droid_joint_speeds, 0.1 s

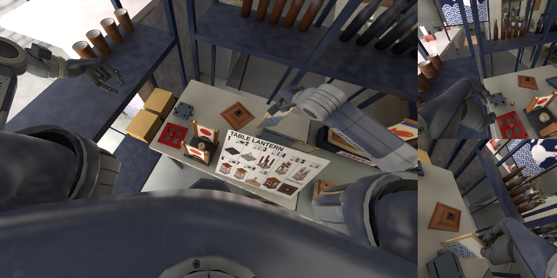R joints 68 71 -95 120 36 -71 37, 469 -243 328, 11 -24 -96, 97 25 5, 0, tips 15 36 125, 24 51 126, 6 52 126, -10 42 58, -21 41 52. L joints 95 78 -80 86 115 -72 -14, 424 401 403, -8 -49 -87, -99 17 0, 24, tips 15 -27 125, 24 -66 125, 6 -67 125, -10 -40 66, -22 -40 59. Torso joints 749. Base. Head 8 67. Camera 90 9 805, 38 5 -92, 14 -99 0

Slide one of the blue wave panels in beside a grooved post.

[-0.69, 0.14, 0.29, 0.07, 0.22, -0.30, 0.02, 1.00, 0.000, 0.000, 0.000, 0.000, 0.000, 0.000, 0.000, 0.000, 0.000, 0.000, 0.000, 0.000, 0.000, 0.000, 0.000, 0.00, 0.00, 0.00, 0.00, 0.00, 0.00, 0.00, 0.75, 0.000, 0.000, 0.000, 0.000, 0.000, 0.000, 0.000, 0.000, 0.000, 0.000, 0.000, 0.000, 0.000, 0.000, 0.000, 0.002, 0.000, 0.000, 0.00, 0.00, 0.00]
